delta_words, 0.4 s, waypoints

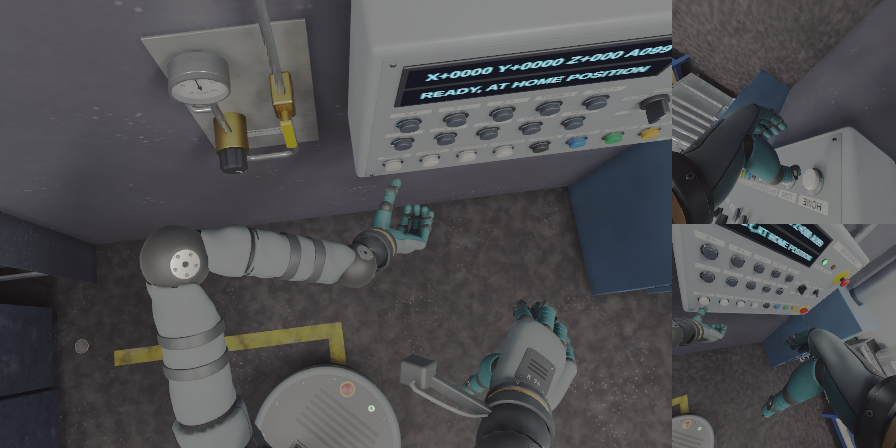R 186 661 -19, 0 100 0, 61 0 79, 96, tips 15 -12 123, 21 106 124, 4 106 125, -13 107 122, -28 104 102. L 110 925 230, 31 29 91, -41 -82 40, 62, tips 15 -8 124, 21 -86 126, 4 -86 125, -12 -85 121, -26 -84 111. Camera 1913, -1 98 20, 100 1 0

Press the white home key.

R up 1 near 1 tipaway 0 L right 6 up 1 near 58 tipaway 0 open 1t501501501i500500500m500500500r500500500l499496499
